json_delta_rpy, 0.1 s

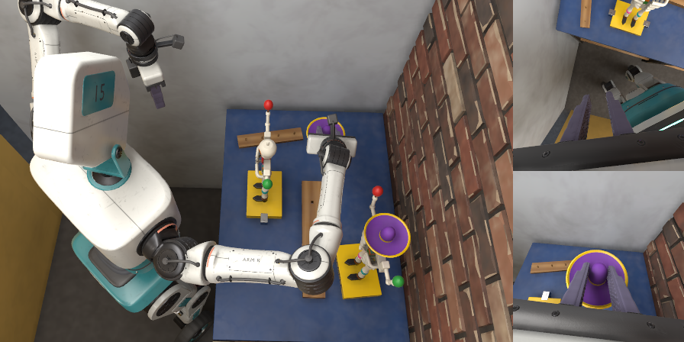R 628 -227 298, 56 46 -69, 63 -78 0, 34. L 301 118 456, -1 0 -100, -39 -92 1, 30. Base. Camera -40 -561 1474, 33 30 -90, 69 -72 1

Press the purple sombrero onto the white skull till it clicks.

{"right": {"position": {"x": -15.5, "y": 5.6, "z": 16.6}, "rotation": {"roll": -0.2, "pitch": 0.1, "yaw": 2.0}, "grip": 0.00}}
